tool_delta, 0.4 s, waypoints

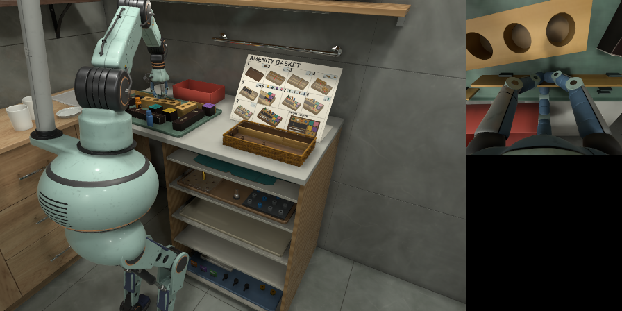R -347 531 1493, 0 100 -1, -50 1 87, 2, tips 0 -7 147, 7 4 146, -10 7 147. Base. Camera 1390, 1 50 87, 100 -2 0

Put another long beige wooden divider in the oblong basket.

R500500482500500500498t500508496i491495495m511493494
